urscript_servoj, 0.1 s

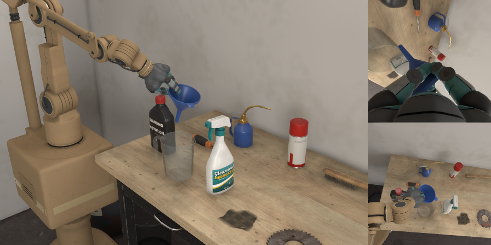R joints 79 1 106 40 65 -57, 256 -488 293, 65 -30 -70, 59 -38 71, 1, tips 0 -7 118, 10 6 120, -12 7 121. Torso joints 76. Camera -674 -1723 888, 56 71 -42, 78 -63 -4
servoj([1.3740, 0.0204, 1.8455, 0.6948, 1.1336, -1.0009])
rq_move(254)
set_thumb([0.000, -0.007, 0.118])
set_index([0.010, 0.006, 0.120])
set_middle([-0.012, 0.007, 0.121])
set_torso([0.076])

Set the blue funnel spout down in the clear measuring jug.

servoj([1.4575, -0.0001, 1.8770, 0.7540, 1.1001, -1.1760])
rq_move(255)
set_thumb([0.000, 0.003, 0.111])
set_index([-0.002, -0.001, 0.110])
set_middle([0.002, -0.002, 0.110])
